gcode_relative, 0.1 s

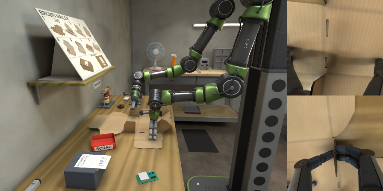R 630 -119 40, 17 3 -99, 1 -100 -3, 0, tips 0 -8 129, 12 7 130, -12 8 130. L 487 79 -3, 8 1 -100, 1 -100 -1, 126, tips 0 103 127, 12 -102 128, -12 -103 128. Base. Camera 453 1033 498, 8 -96 -28, -100 -8 -1

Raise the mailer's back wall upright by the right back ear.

T1 G91 G1 X-8.5 Y0.2 Z3.8 A0.0 B-3.1 C-0.2 S0.0
